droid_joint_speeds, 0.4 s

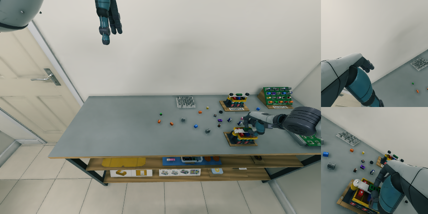R joints 64 93 -67 120 51 -40 50, 557 -507 96, -1 1 -100, 100 -5 -1, 3, tips 25 40 133, 27 72 135, 9 55 78. L joints 110 42 -50 113 69 -111 57, 655 159 553, 0 0 -100, -100 0 0, 119, tips 21 14 152, 30 -130 154, 6 -130 154. Torso joints 497. Base. Camera 187 -1 648, 72 -1 -70, -2 -100 0

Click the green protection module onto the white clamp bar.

[0.00, 0.00, 0.00, 0.00, 0.00, 0.00, 0.00, 0.96, -0.004, -0.009, 0.003, -0.001, 0.011, 0.003, 0.000, 0.000, 0.000, 0.00, 0.00, 0.00, 0.00, 0.00, 0.00, 0.00, 0.00, 0.000, 0.000, 0.000, 0.000, 0.000, 0.000, 0.000, 0.000, 0.000, 0.000, 0.000, 0.000, 0.000]
